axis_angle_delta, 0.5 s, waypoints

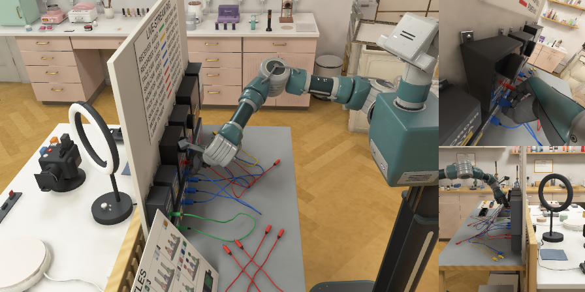R 660 -80 178, 39 -7 -92, 3 -100 8, 10, tips 22 34 125, 21 64 128, 5 54 123, -10 40 66, -21 39 60. Base. Camera 576 896 972, 0 -81 -58, -100 3 -3

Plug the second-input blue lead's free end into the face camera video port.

position: 0.2 -0.1 -0.2; rotation: 0.15 -0.92 -0.37 0.1; gripper: 0.0; thumb: -0.2 2.1 -0.8; index: -0.1 -1.1 -0.3; middle: 0.0 -0.7 -0.3; ring: 0.0 0.0 -0.1; little: 0.0 0.0 0.0
base: 0.0 0.0 0.0
